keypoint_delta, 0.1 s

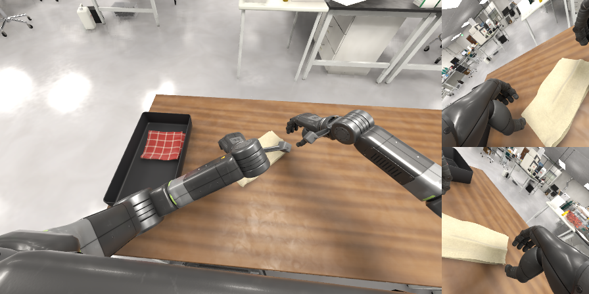R 268 548 434, -7 99 10, -36 -12 92, 44, tips 15 17 124, 21 76 125, 4 76 125, -13 77 122, -27 79 109. L 52 548 358, -1 99 12, 25 12 -96, 44, tips 15 -17 124, 21 -76 125, 4 -76 125, -12 -76 122, -28 -79 109. Base. Head 6 54. Camera 650, 0 81 58, 100 0 0

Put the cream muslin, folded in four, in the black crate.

R495500490492499496508503492t500500500i500500500m500500500r500500500l500500500 L494500526500498498519502492t500500500i500500500m500500500r500500500l500500500 B500500500
